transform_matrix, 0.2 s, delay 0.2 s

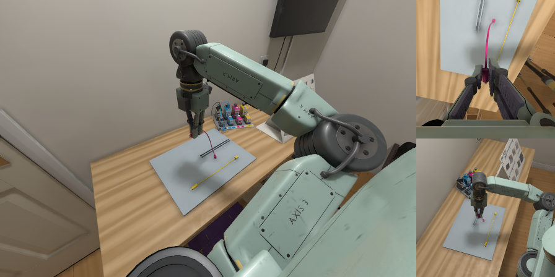R 581 -207 231, 0 1 -100, -93 -37 0, 11. Base. Head -32 41. Camera 228 -44 532, 64 -39 -66, -52 -85 0
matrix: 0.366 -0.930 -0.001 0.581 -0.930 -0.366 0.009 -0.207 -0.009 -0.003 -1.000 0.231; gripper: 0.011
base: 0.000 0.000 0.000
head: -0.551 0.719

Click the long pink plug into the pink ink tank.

matrix: 0.629 -0.777 -0.005 0.596 -0.777 -0.629 -0.001 -0.272 -0.002 0.005 -1.000 0.247; gripper: 0.007
